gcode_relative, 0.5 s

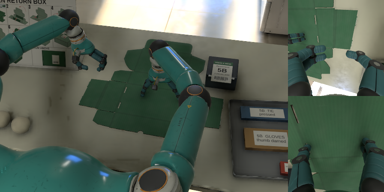R 655 -103 17, 0 0 -100, 1 100 0, 126, tips 0 -75 145, 12 74 147, -12 74 147. L 653 167 108, -1 -23 -97, 1 97 -23, 46, tips 0 32 130, 12 -31 131, -12 -31 131. Base. Camera -245 -333 1061, 63 21 -75, 25 -97 -6

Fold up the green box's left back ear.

T1 G91 G1 X-43.7 Y33.1 Z-0.2
T2 G91 G1 X0.0 Y0.0 Z0.0 A0.0 B0.0 C0.0 S46.5
